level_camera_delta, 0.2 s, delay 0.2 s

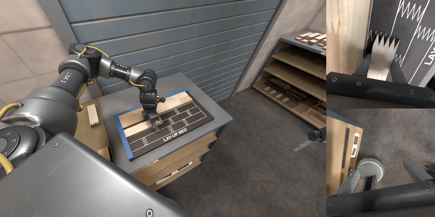R 508 417 162, 0 100 0, 88 0 -48, 110. L -66 611 428, 0 100 0, 47 0 -88, 47. Base. Head 29 49. Camera 647, 0 75 66, 100 0 0

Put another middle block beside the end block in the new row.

R499499499500500500500 L499501499500500500515 B500500501
